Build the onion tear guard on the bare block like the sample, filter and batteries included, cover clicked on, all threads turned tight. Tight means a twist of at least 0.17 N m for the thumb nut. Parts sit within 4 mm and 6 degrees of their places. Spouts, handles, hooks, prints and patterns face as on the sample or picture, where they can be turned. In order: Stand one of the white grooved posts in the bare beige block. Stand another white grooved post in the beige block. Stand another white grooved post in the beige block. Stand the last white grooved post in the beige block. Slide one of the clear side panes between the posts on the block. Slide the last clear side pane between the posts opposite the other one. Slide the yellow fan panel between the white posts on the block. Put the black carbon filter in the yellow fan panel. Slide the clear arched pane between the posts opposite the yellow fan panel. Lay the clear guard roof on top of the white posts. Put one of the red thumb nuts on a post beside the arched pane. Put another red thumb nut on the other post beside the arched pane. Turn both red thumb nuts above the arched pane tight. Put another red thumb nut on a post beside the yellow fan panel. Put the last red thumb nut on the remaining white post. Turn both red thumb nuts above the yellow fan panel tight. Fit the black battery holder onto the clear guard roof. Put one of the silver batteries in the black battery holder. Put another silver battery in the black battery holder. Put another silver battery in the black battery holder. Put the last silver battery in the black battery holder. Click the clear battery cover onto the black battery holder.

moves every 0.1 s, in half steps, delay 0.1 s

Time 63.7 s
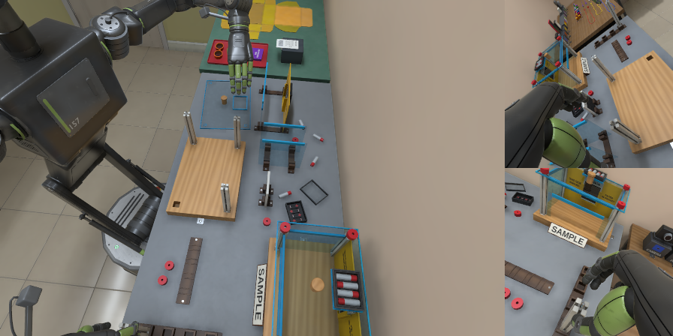C557 R433673256501595531600501492042t515519624i523576626m507576625r490540566l479540560e335622260 L490646430500600492496508600096t515512623i521394624m504394625r487393622l472396602e438618506

R498548502t500504500i500494500m500495500
R498540502t500504500i500494500m500495500
R496528501t500504500i500494500m500495500
R496516501t500504500i500494500m500495500
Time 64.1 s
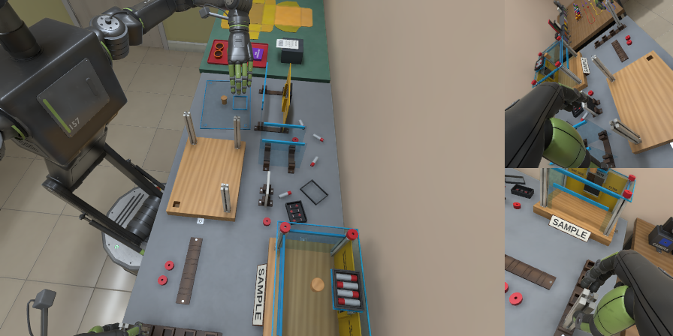C557 R433682257501595532600501492031t515523624i523568626m507570625r490540566l479540560e336624260 L490646430500600492496508600096t515512623i521394624m504394625r487393622l472396602e438618506

R498506500t500504500i500494500m500495500
Rt500504500i500494500m500495500
R498500502t500505500i500494500m500495500
Rt499500500i500498500m500495500
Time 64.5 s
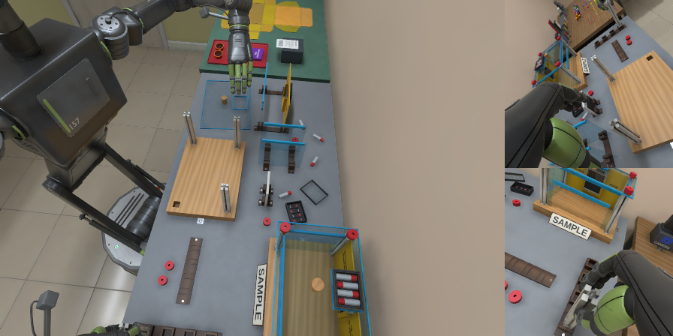C557 R433684256501595531600501492020t515527625i523562626m507563625r490540566l479540560e336625260 L490646430500600492496508600096t515512623i521394624m504394625r487393622l472396602e438618506

Ri500499499m500497500
Rt500509498i499494498m500497499r500500499l500500499
Rt502518495i499491497m499495497r500500497l500500497
R498498500t502524493i498489497m499492496
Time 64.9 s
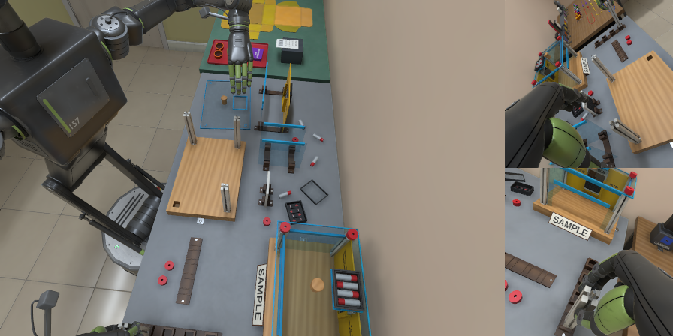C557 R433684257501595531600501492018t515527625i523560626m507561626r490540565l478540559e336625260 L490646430500600492496508600096t515512623i521394624m504394625r487393622l472396602e438618506

Rt502522493r500500497l501501497
Ri498488496r500500497l501501498
Rt503521493m500491496r500500497l501501498
Rr500500497l500500498
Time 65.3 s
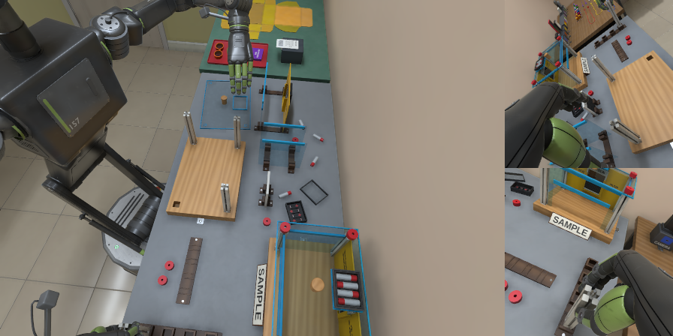C557 R433684257501595531600501492016t515529624i523560626m506561625r490540562l479540556e336625260 L490646430500600492496508600096t515512623i521394624m504394625r487393622l472396602e438618506

hold
R498486500r500501497l500500498
R498464500
R499446504500498498500
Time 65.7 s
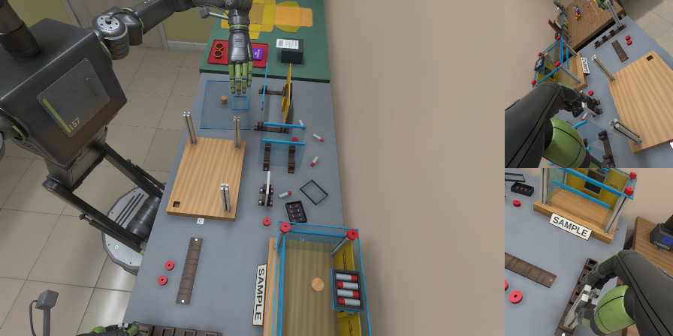C557 R433683257501595531600501492016t515529624i524560626m507561625r490541558l479541553e336624260 L490646430500600492496508600096t515512623i521394624m504394625r487393622l472396602e438618506

R500444512500494500500r499501499l500501498
R504452528504484499500
R507464549506474499500
R509476563506466499500r500501499
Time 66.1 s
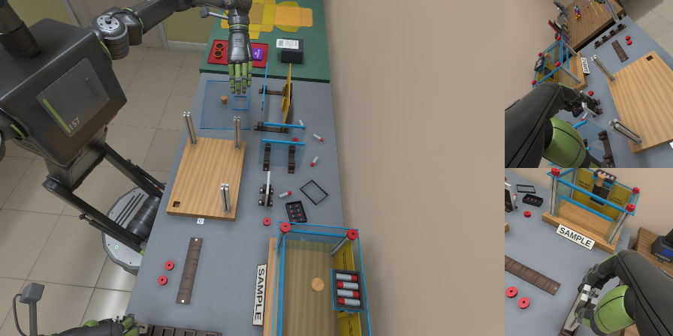C557 R434672261499594533600501500016t515529624i524560626m507561625r490542557l478542551e336623260 L489646430500600492496508600096t515512623i521394624m504394625r487393622l472396602e438618506

R511486571506464499500
R511492573508464499500e536514495
R511494575508462501500
R511496575508462499500
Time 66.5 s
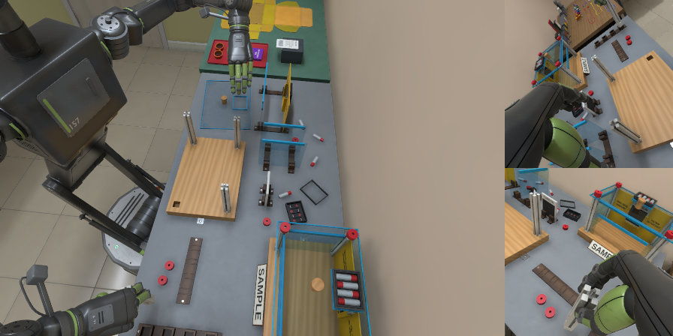C557 R436670276490593536596500527016t515529624i524560626m507561625r490542556l478542551e342626259 L490646430500600492496508600096t515512623i521394624m504394625r487393622l472396602e438618506

R509498575508464499500
R509498573508464499500
R511498573506464499500
R511498575506464499500
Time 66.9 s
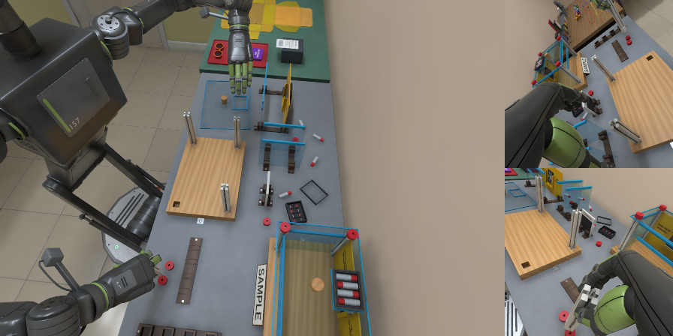C557 R438670290482591537587497549016t515529624i524560626m507561625r490542556l478542551e352631258 L490646430500600492496508600096t515512623i521394624m504394625r487393622l472396602e438618506

R511496575508464501500
R511496575508464501500
R509498575508464499500e565518513
R509498575508464499500
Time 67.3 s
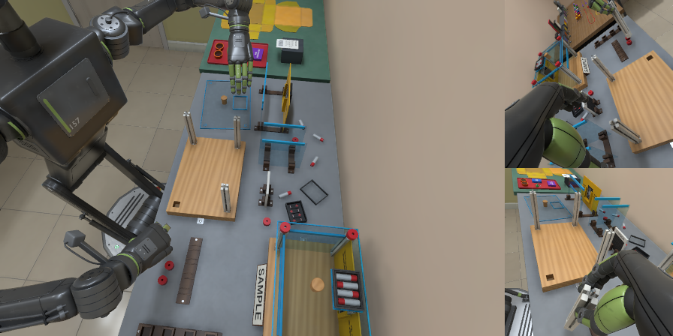C557 R441669308471589535568494573016t515529624i524560626m507561625r490542556l478542551e365637260 L490646430500600492496508600096t515512623i521394624m504394625r487393622l472396602e438618506

R509498575508464499500
R509498575506464499500
R509498575506464499500
R511498575508464499500
